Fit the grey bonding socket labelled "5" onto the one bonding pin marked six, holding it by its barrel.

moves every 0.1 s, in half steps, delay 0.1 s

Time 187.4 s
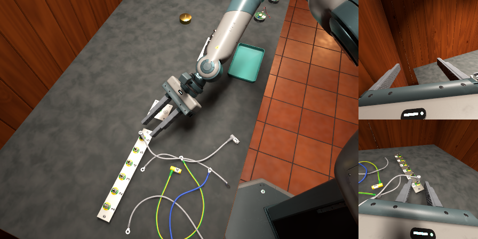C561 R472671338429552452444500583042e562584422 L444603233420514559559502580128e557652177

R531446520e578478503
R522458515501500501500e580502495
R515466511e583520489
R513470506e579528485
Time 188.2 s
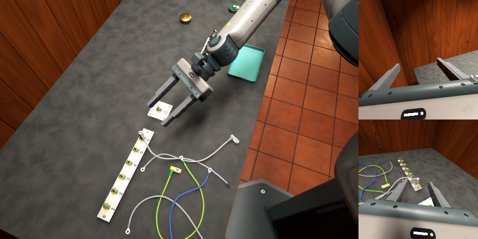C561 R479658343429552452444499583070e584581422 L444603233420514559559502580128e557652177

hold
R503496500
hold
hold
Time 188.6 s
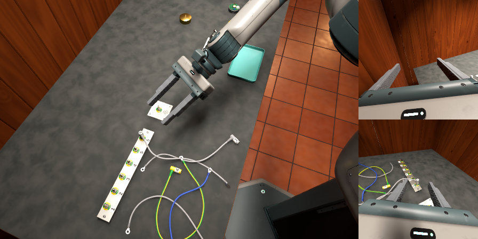C561 R479656343429552452444499583070e588583420 L444603233420514559559502580128e557652177

hold
hold
hold
hold
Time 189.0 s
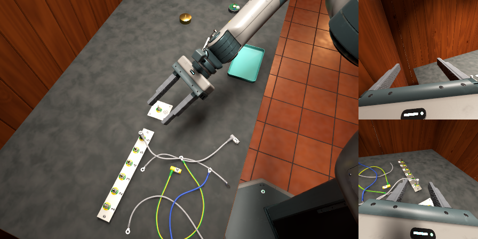C561 R479656343429552452444499583070e588583420 L444603233420514559559502580128e557652177

hold
hold
hold
hold
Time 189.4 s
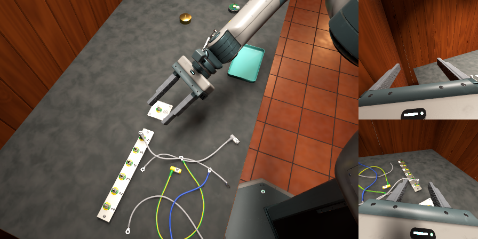C561 R479656343429552452444499583070e588583420 L444603233420514559559502580128e557652177

done
